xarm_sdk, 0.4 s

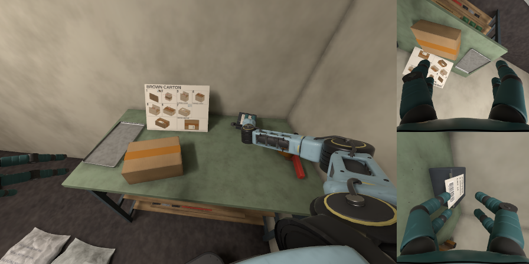R 593 -559 126, 69 -64 -35, 26 -24 94, 42, tips 18 -29 131, 19 29 131, -19 30 131, -19 -30 131. L 442 265 333, 48 -28 -83, 11 96 -26, 112, tips 19 66 131, 19 -66 131, -19 -66 131, -19 66 131. Base. Head -23 43. Camera 129 -33 633, 67 -29 -68, -40 -92 0
right.set_servo_cartesian([592.6, -558.7, 126.4, 110.8, 0.0, 47.1])
right.set_gripper_position(321)
right.move_thumb(18.3, -29.1, 131.3)
right.move_index(18.6, 29.3, 131.3)
right.move_middle(-18.6, 29.6, 131.4)
right.move_ring(-18.6, -29.6, 131.3)
left.set_servo_cartesian([442.2, 265.5, 332.6, -162.4, 29.4, -177.8])
left.set_gripper_position(850)
left.move_thumb(18.5, 66.3, 131.0)
left.move_index(18.6, -66.1, 131.2)
left.move_middle(-18.6, -66.3, 131.1)
left.move_ring(-18.6, 66.3, 131.1)
base.move(0.0, 0.0, 0.0)
head.move(-23.4, 42.9)

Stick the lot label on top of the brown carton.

right.set_servo_cartesian([600.2, -565.4, 82.0, 108.4, 0.1, 47.1])
right.set_gripper_position(209)
right.move_thumb(18.3, -21.1, 131.3)
right.move_index(18.6, 21.5, 131.3)
right.move_middle(-18.6, 20.7, 131.4)
right.move_ring(-18.6, -20.7, 131.3)
left.set_servo_cartesian([442.5, 265.3, 332.4, -162.4, 29.4, -177.8])
left.move_thumb(18.5, 66.3, 131.1)
left.move_index(18.6, -66.1, 131.3)
left.move_middle(-18.6, -66.2, 131.2)
base.move(-0.1, 0.1, 0.0)
